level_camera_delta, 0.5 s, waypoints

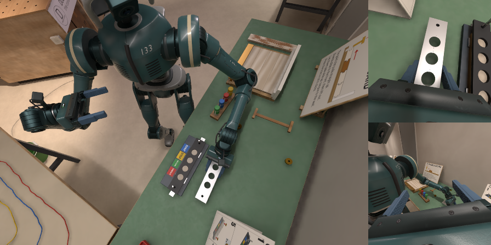R -312 414 281, 95 7 29, 30 -25 -92, 110. L 33 827 120, -30 77 -57, -88 0 48, 54. Base. Camera 1663, -12 90 42, 99 13 0

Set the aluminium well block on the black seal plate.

R500500500 L491418501500500500486 B500500500
